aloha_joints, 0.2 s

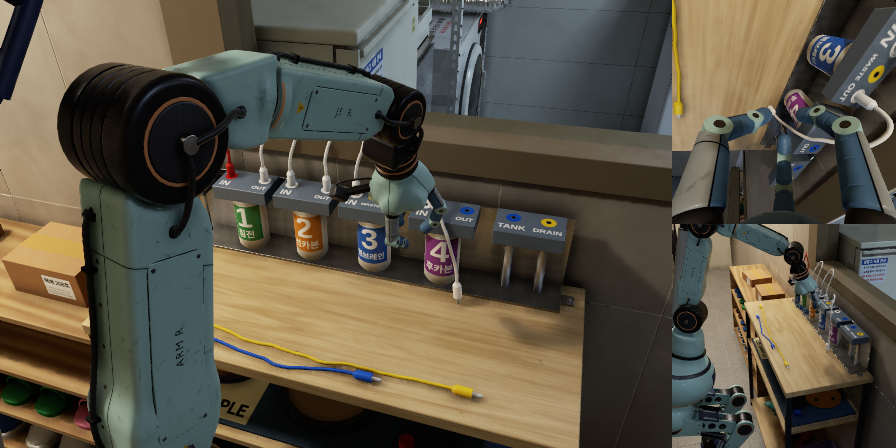R joints 19 -5 106 11 47 -16, 468 -122 175, 33 -4 -94, 93 -13 34, 33, tips 0 -24 147, 21 12 147, -21 13 147. Torso joints 53. Base. Camera -277 -303 718, 76 31 -57, 34 -94 -5
[0.325, -0.091, 1.852, 0.185, 0.823, -0.273, 0.23, 0.000, -0.024, 0.147, 0.021, 0.012, 0.147, -0.021, 0.013, 0.147, 0.053, 0.000, 0.000, 0.000]

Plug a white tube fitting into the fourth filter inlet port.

[0.455, -0.058, 1.884, 0.321, 0.762, -0.531, 0.23, 0.000, -0.024, 0.147, 0.021, 0.012, 0.147, -0.021, 0.013, 0.147, 0.053, 0.000, 0.000, 0.000]
